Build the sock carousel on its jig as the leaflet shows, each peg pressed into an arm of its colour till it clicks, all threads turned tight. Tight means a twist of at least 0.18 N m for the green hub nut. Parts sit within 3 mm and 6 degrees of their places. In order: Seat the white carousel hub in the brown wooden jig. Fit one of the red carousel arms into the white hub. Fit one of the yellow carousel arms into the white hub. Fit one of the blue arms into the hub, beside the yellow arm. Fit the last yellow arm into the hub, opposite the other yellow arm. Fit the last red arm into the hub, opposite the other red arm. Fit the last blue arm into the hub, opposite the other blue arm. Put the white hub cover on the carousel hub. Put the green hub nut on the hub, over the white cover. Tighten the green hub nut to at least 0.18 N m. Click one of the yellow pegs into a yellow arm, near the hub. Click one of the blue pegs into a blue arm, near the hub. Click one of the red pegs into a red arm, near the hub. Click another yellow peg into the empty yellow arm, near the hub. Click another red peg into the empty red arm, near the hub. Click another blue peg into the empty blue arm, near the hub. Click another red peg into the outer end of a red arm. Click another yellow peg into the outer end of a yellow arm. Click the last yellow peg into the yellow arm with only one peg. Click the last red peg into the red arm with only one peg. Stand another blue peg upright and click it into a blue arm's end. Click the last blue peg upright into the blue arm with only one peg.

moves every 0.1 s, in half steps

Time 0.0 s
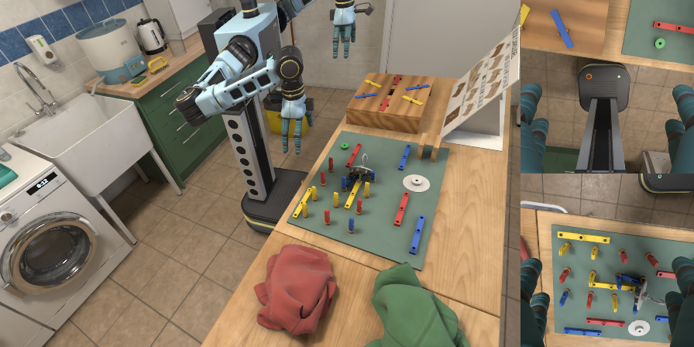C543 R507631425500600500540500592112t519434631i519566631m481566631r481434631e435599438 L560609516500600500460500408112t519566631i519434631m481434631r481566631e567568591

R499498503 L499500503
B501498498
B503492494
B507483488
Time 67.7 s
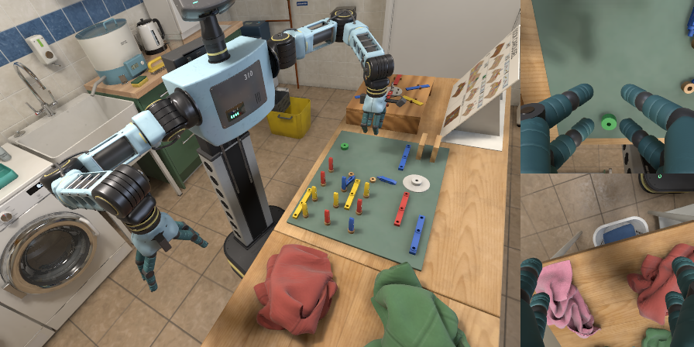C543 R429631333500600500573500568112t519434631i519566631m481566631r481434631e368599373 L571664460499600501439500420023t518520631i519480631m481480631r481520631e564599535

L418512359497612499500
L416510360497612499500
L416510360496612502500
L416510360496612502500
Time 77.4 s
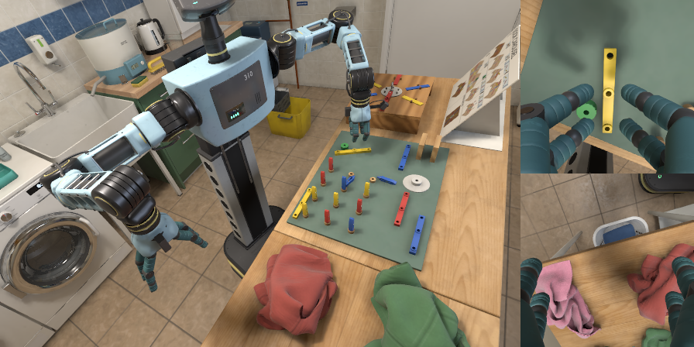C543 R429631333500600500573500568112t519434631i519566631m481566631r481434631e368599373 L562673467500600501493501400023t519520631i519480631m481480631r481520631e560600541

L498502501498502501500
hold
hold
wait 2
L501518502
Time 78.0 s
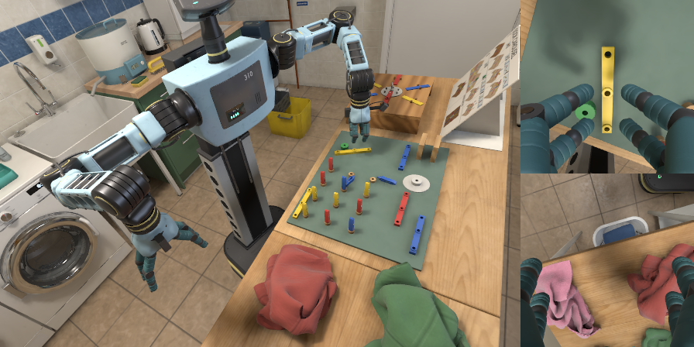C543 R429631333500600500573500568112t519434631i519566631m481566631r481434631e368599373 L562674466500600500492500400023t519520631i519480631m481480631r481520631e560600541

L501538502499500498500
L501562502
L498574501
L498572501
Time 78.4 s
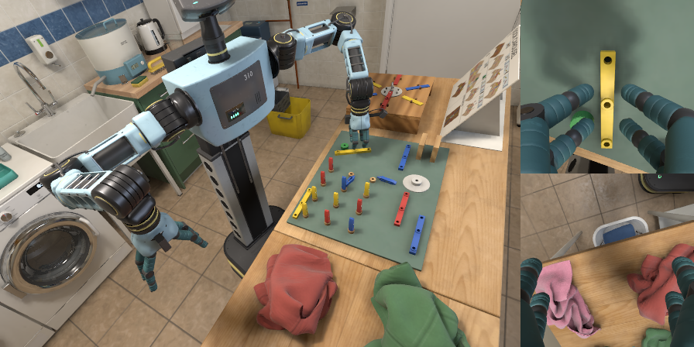C543 R429631333500600500573500568112t519434631i519566631m481566631r481434631e368599373 L562681466500600500492500400023t519520631i519480631m481480631r481520631e561602538

L496558502
L499534503
L499516503
hold
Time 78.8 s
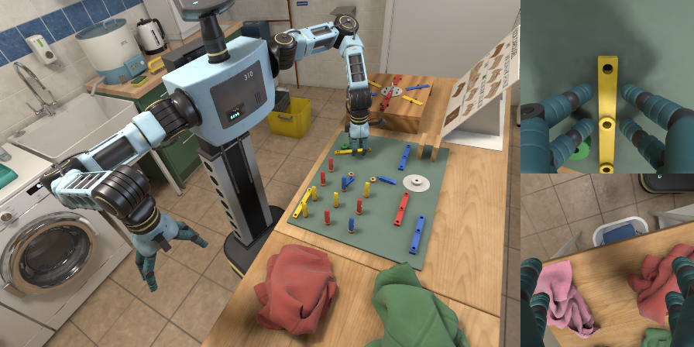C543 R429631333500600500573500568112t519434631i519566631m481566631r481434631e368599373 L562690466500600500492500400023t519520631i519480631m481480631r481520631e562604536

hold
hold
Lt500496500i500504500m500504500r500496500
hold
Lt500495500i500504500r500495500
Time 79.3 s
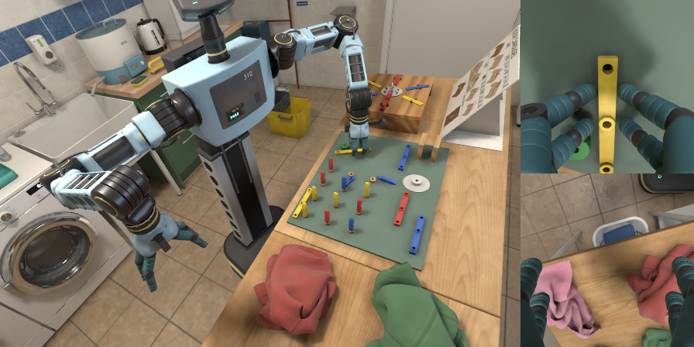C543 R429631333500600500573500568112t519434631i519566631m481566631r481434631e368599373 L562690466500600500492500400017t519516631i519483631m481480631r481520631e562604536

Lt500496500i500504500m500505500
L499504503t500496500i500504500r500494500
Lt500501500i500499500m500506500
Lt500501500i500499500m500501500r500494500
Lm500501499r500493499
Lr500492499
